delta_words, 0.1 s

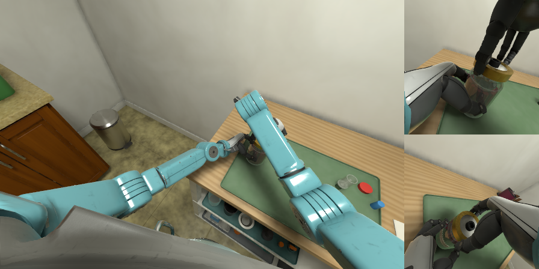R 231 501 363, 0 100 0, 98 0 19, 79, tips 16 0 124, 24 94 126, 6 94 125. L 215 581 366, 84 50 -21, -24 -1 -97, 71, tips 15 -6 125, 21 -94 128, 4 -90 125. Base. Camera 642, 0 79 61, 100 0 0

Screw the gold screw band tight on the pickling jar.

R right 0 ccw 24 tipleft 1 open 8t500495500i500502500m500503500 L right 0 tipaway 0 close 14t500470497i500509501m500509499 B500500500
